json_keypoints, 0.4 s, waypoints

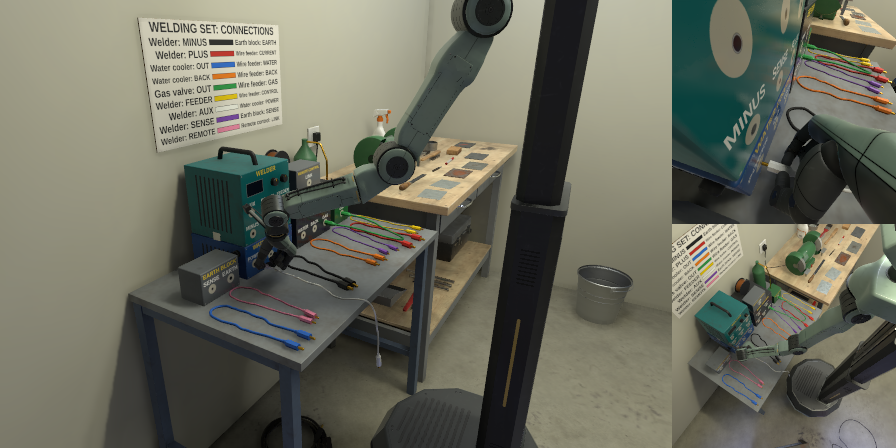R 614 188 831, 42 22 -88, -12 -95 -29, 2, tips 23 40 128, 25 68 130, 8 54 76, -14 52 68. Base. Camera -163 1213 1480, 43 -83 -37, -89 -46 0
{"arm": {"points": [564.4, 162.2, 936.7, 615.8, 198.8, 834.0, 613.1, 177.8, 827.6], "thumb": [23.5, 39.8, 127.9], "index": [25.1, 68.0, 130.2], "middle": [8.1, 54.0, 75.8], "ring": [-14.1, 51.5, 67.5]}, "base": [0.0, 0.0, 0.000]}

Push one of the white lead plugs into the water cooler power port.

{"arm": {"points": [570.4, 161.1, 935.9, 622.2, 197.6, 833.5, 619.9, 178.6, 827.6], "thumb": [25.4, 49.8, 123.8], "index": [26.7, 58.1, 124.3], "middle": [8.1, 53.9, 75.9], "ring": [-14.2, 51.5, 67.6]}, "base": [0.1, 0.0, 0.000]}
